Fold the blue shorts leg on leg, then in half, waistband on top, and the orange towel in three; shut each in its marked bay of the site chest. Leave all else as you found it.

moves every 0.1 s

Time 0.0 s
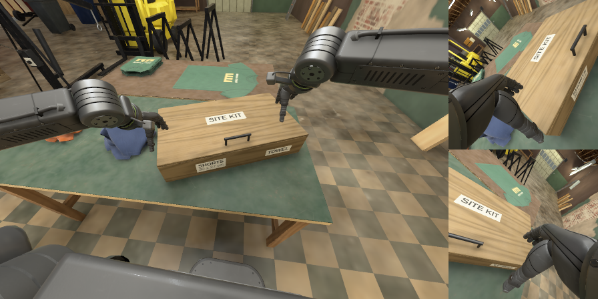C549 R543568351500600500514500599081t513490603i518589604m503590605r489590602l476588586e598518277 L447584334500600500486500401081t513510603i518411604m503410605r489410602l476412586e378541271 E508549

R501499499 L501499499
E510498
E534495
E568489
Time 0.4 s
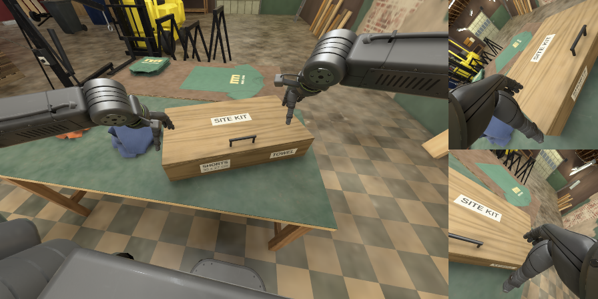C548 R552569347500600500521500598081t513490603i518589604m503590605r489590602l476588586e601518270 L455584338500600500479500402081t513510603i518411604m503410605r489410602l476412586e382541280 E512548

R500500498 E599484
E618481
E620481
E603484
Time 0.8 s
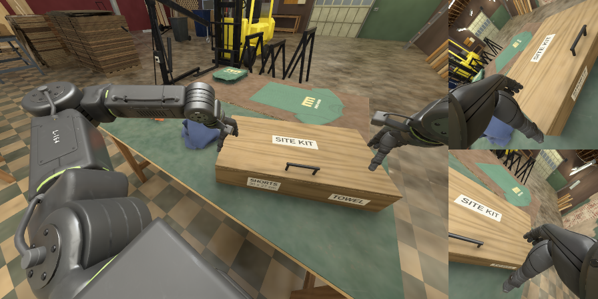C544 R600570309500600500563500577081t513490603i518589604m503590605r489590602l476588586e609520218 L509586345500600500437500423081t513510603i518411604m503410605r489410602l476412586e418543327 E539544

E570489
hold
hold
hold
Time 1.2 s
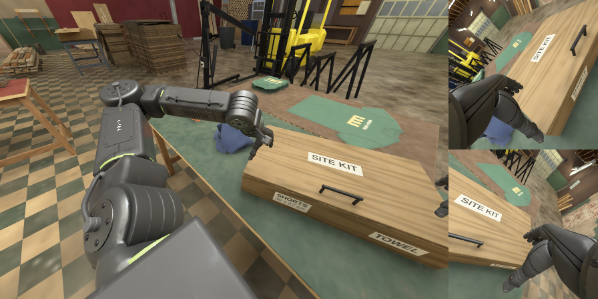C542 R613571290500600500576500565081t513490603i518589604m503590605r489590602l476588586e605521199 L530586341500600500424500435081t513510603i518411604m503410605r489410602l476412586e437544340 E550542

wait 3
R500499499
R500496499 L499497499
R500490499e500492501 L499490499e501491500
R499482498e500483501 L499481499e501482500
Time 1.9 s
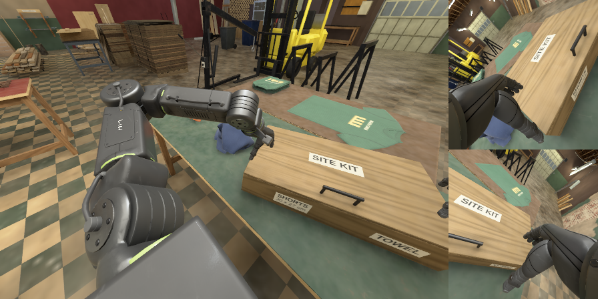C542 R613570289500600500576500565081t513490603i518589604m503590605r489590602l476588586e605520198 L530586341500600500424500435081t513510603i518411604m503410605r489410602l476412586e437543340 E550542

R499473498e500475501 L500473498e501474500
R499469498e500473500 L500469498e501472500
R500470499e500474501 L500470498e501473500
R500473499e500475501 L499473499e501474500
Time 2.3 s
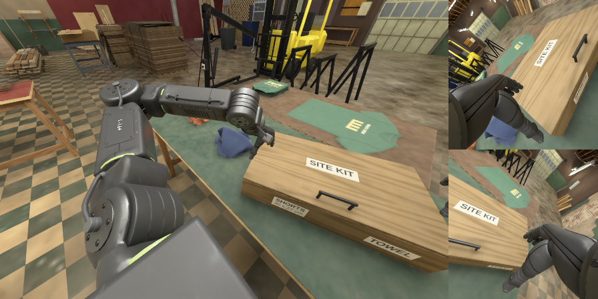C542 R613569289500600500576500564081t513490603i518589604m503590605r489590602l476588586e605520198 L530585341500600500424500435081t513510603i518411604m503410605r489410602l476412586e437543340 E550542

R500475499e500476501 L499475499e501475500
R500476499e500477501 L500476499e501476501
R499476498e500477501 L500476499e501476501
R499476498e501477501 L500476499e501476501
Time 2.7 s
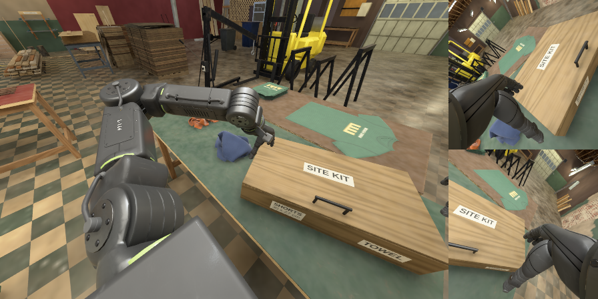C542 R613569289500600500576500565081t513490603i518589604m503590605r489590602l476588586e605520198 L530585341500600500424500435081t513510603i518411604m503410605r489410602l476412586e437543340 E550542

R499479498e501477501 L499479498e501475501
R500485499e501482502 L499485498e501480501
R500493499
hold
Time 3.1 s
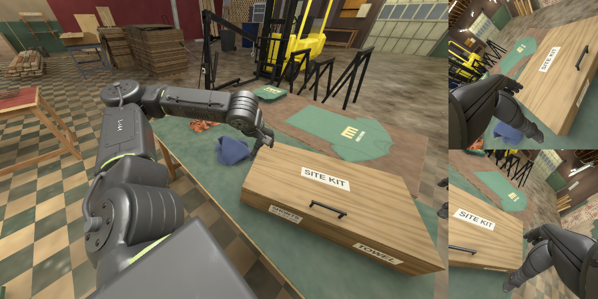C542 R613571289500600500576500565081t513490603i518589604m503590605r489590602l476588586e605521198 L530586341500600500424500435081t513510603i518411604m503410605r489410602l476412586e437544340 E550542

hold
hold
hold
hold
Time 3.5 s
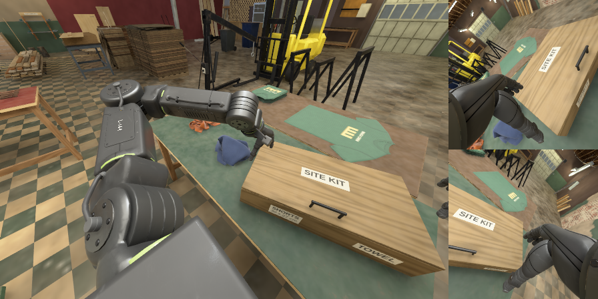C542 R613571289500600500576500565081t513490603i518589604m503590605r489590602l476588586e605521198 L530586341500600500424500435081t513510603i518411604m503410605r489410602l476412586e437544340 E550542

B502502502
B509510506
B518521512
B527531518
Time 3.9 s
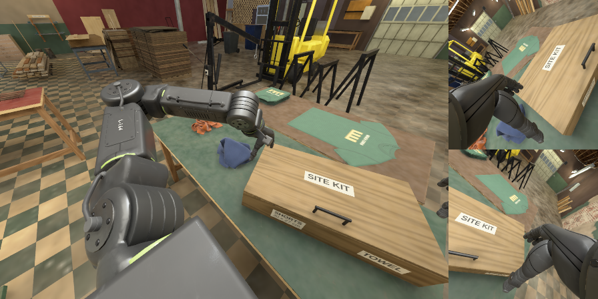C542 R613571290500600501576500564081t513490603i518589604m503590605r489590602l476588586e605521199 L530586342500600501424500436081t513510603i518411604m503410605r489410602l476412586e438544341 E550542

B534539524
B538545527
B540548528
B540547528
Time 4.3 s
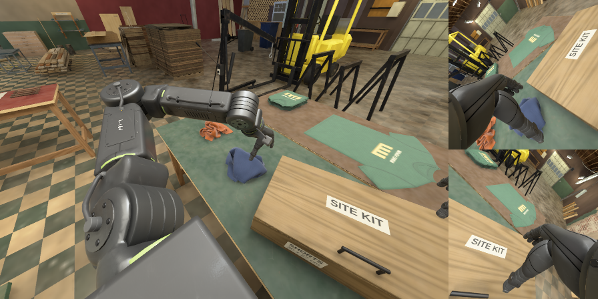C542 R613571289500600500576500565081t513490603i518589604m503590605r489590602l476588586e604521193 L530587341500600500424500435081t513510603i518411604m503410605r489410602l476412586e438543336 E550542

B538543527
B532538523
B525530518
B517520512
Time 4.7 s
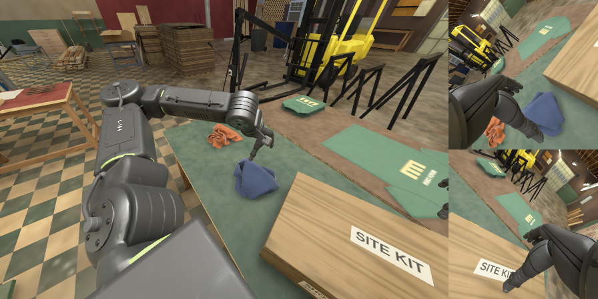C543 R613571288500600499576500565081t513490603i518589604m503590605r489590602l476588586e605520194 L530587340500600499424500435081t513510603i518411604m503410605r489410602l476412586e437543337 E550542

B508508506
hold
hold
B500501500 E494500
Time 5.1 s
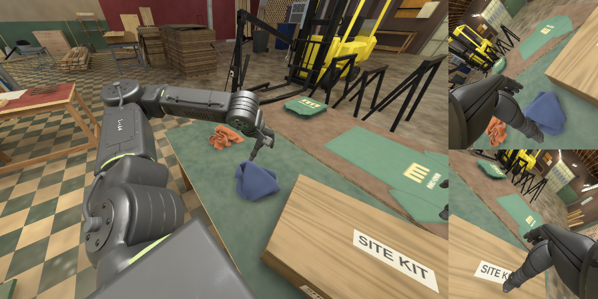C542 R613571289500600500576500565081t513490603i518589604m503590605r489590602l476588586e605521198 L530586341500600500424500435081t513510603i518411604m503410605r489410602l476412586e437543341 E550542

E474501
E444503
E409504
E380506
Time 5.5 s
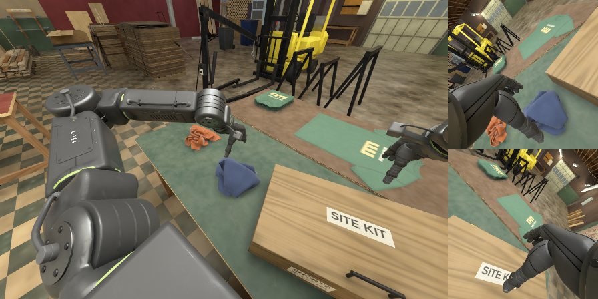C543 R595571315500600500558500581081t513490603i518589604m503590605r489590602l476588586e609520224 L502586345500600499442500419081t513510603i518411604m503410605r489410602l476412586e412543320 E536543

E360507
E354507
E362507
E382506
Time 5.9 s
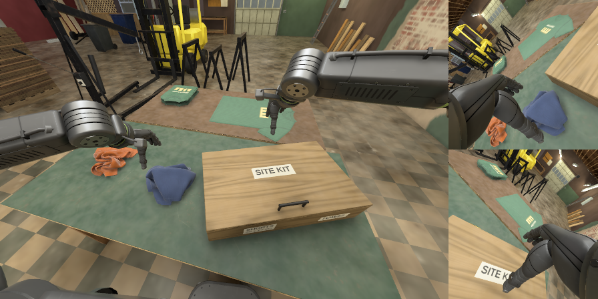C545 R529570354500600500502500600081t513490603i518589604m503590605r489590602l476588586e591520288 L435585327500600500498500400081t513510603i518411604m503410605r489410602l476412586e374543256 E502544

E414504
E450502
hold
hold
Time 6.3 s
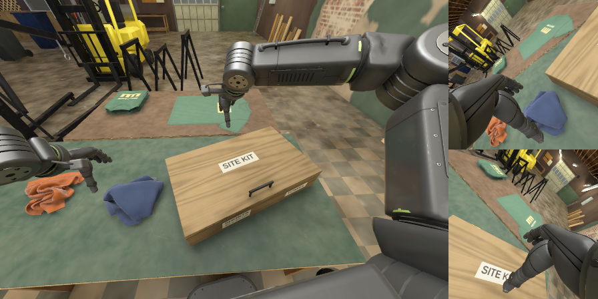C545 R499570357500600500480500598081t513490603i518589604m503590605r489590602l476588586e576519307 L414585309500600500520500402081t513510603i518411604m503410605r489410602l476412586e371542227 E488545

hold
hold
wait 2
R507503493501499500500t500504501i500496501m500496500r500496500l500497502
R514508487502497501500t500509501i500491501m500491500r500491500l500493504
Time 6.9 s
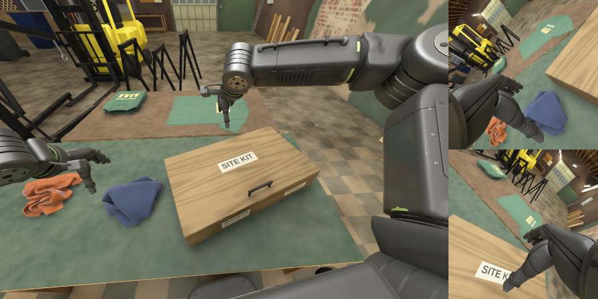C545 R500570356500600500479500598081t513492604i518586605m503587605r490587602l476586587e576520307 L414585309500600500521500402081t513510603i518411604m503410605r489410602l476412586e372542226 E488545

R524515479504495501500t500511501i500487501m500488500r500488500l500491504
R531521473505493502500t500513500i500488500m500488500r500488500l501490504
R534525470505493502500t500505501i500499500m500499500r500494500l501496502
R535527470505492502500t501521499i500491500m500495500r500495500l500496501
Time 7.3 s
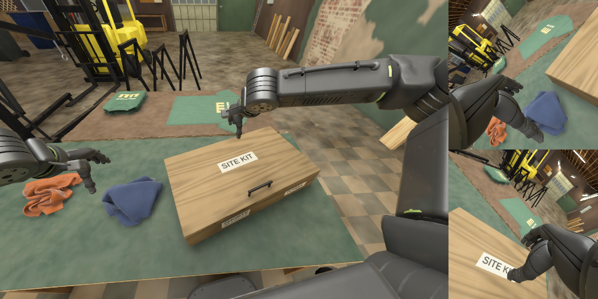C545 R510578348498600507471493595060t513504605i518576606m503577605r490575602l477577591e589524303 L414585309500600500521500402081t513510603i518411604m503410605r489410602l476412586e371543226 E488545

R533529471505492502500t500503500i500497500m500496500e541523479
R531531472505492501500t501514499i500493500
R529532473505492501500t499493500i500501500
R529533474504493502500
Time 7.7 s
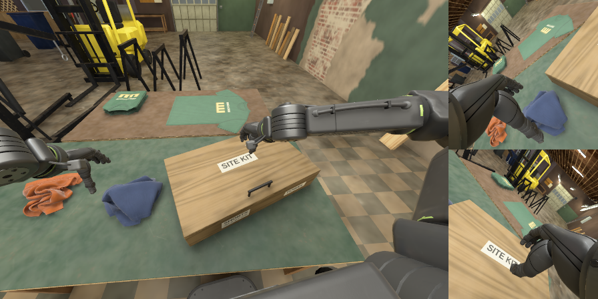C545 R520589339495599513462486591046t513512605i518570606m503572605r490573602l477574591e603533296 L414585309500600500521500402081t513510603i518411604m503410605r489410602l476412586e371542226 E488545

R528534476504494502500
R527535477504495502500
R523533480504497502500
R516523487
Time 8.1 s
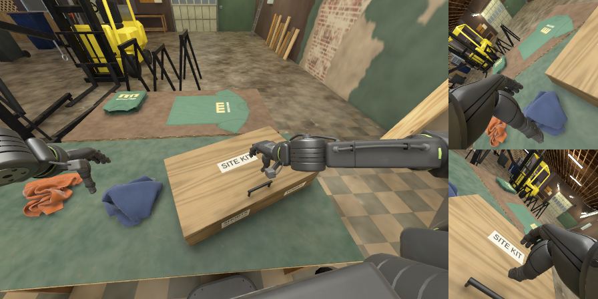C545 R529601332491598518458480588052t512507605i518571606m503572605r490573602l477574591e614545286 L414585309500600500521500402081t513510603i518411604m503410605r489410602l476412586e371542226 E488545

R507512494
R502503498
hold
hold
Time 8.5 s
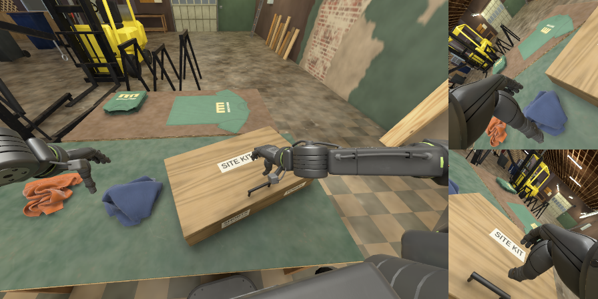C545 R530602331491598518458480588052t512507605i518571606m503572605r490573602l477574591e616548283 L414585309500600500521500402081t513510603i518411604m503410605r489410602l476412586e371542226 E488545

hold
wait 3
R501499499
hold
R501499499
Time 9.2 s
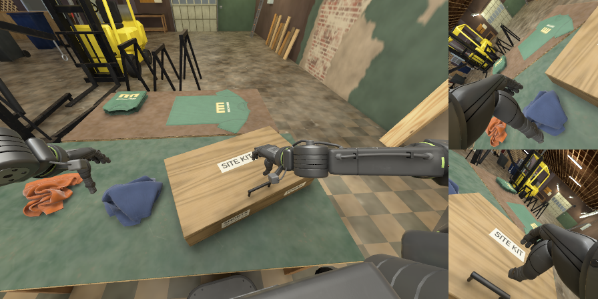C545 R530602331491598518458480588052t512507605i518571606m503572605r490573602l477574591e616548283 L414585309500600500521500402081t513510603i518411604m503410605r489410602l476412586e371542227 E488545

hold
hold
R501506497499500499500
R503513496497500498500
R505523494495500497500e499511503
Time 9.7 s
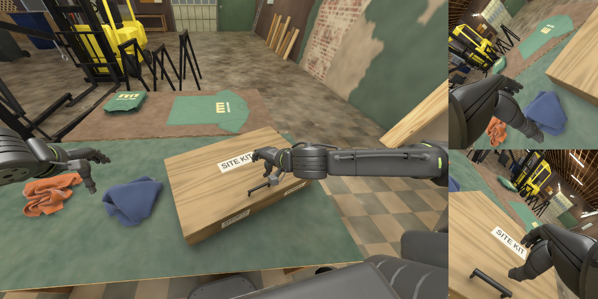C545 R531605331492598516457483589052t512507605i518571606m503572605r490573602l477574591e616548283 L414585309500600500521500402081t513510603i518411604m503410605r489410602l476412586e371542227 E488545

R507530493494500497500e500513502
R507535493493500496500e497512506
R505536494492500496500
R503536496493500496500
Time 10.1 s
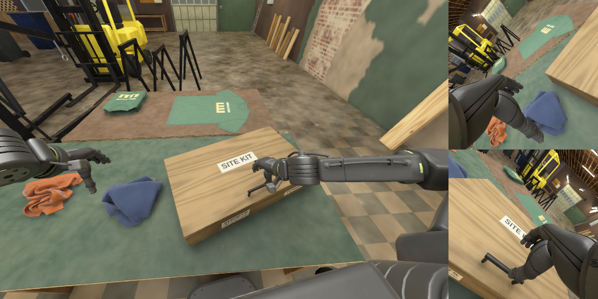C545 R533618328497600507457492590052t512507605i518571606m503572605r490573602l477574591e615552285 L414585309500600500521500402081t513510603i518411604m503410605r489410602l476412586e371542227 E488545

R501537498495500498500
R501537499497500499500
R501536499e492517509
R501531498
